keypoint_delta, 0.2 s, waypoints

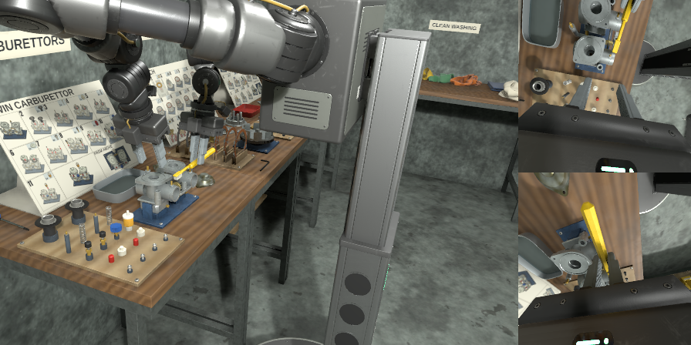R -140 437 1076, -9 98 -18, 89 0 -45, 13. L -225 381 920, 13 94 32, 93 0 -38, 46. Base. Camera 1428, 3 40 92, 100 -6 0

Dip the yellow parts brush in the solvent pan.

R447480525518502513493502521 L500500500 B500500500
